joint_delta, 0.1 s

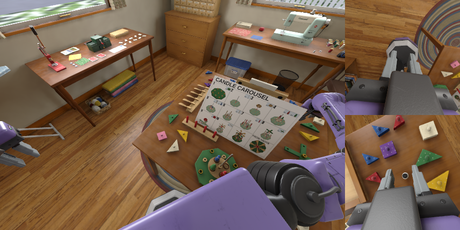R joints 113 108 61 56 -96 -56 47, 229 -918 864, 16 -57 -81, -96 -28 0, 42. L joints 130 77 68 118 61 128 -154, 401 329 1051, 0 0 -100, 50 -87 0, 27. Torso joints 714. Base. Camera 108 -29 1425, 57 -24 -79, -39 -92 0

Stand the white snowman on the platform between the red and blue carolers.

R509495462488508530492500 L501500500500500501499500 B500500500
